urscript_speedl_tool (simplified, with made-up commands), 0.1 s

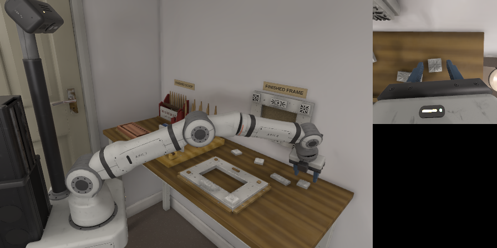R 480 516 791, 30 90 31, 73 0 -69, 58. Base. Camera 564, 1 36 93, 100 -2 0

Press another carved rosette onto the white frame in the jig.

speedl(in_tool([-0.034, -0.006, 0.072, 0.03, 0.03, 0.01]), a=5)
rq_move(120)
set_base([0.000, 0.000, 0.00])
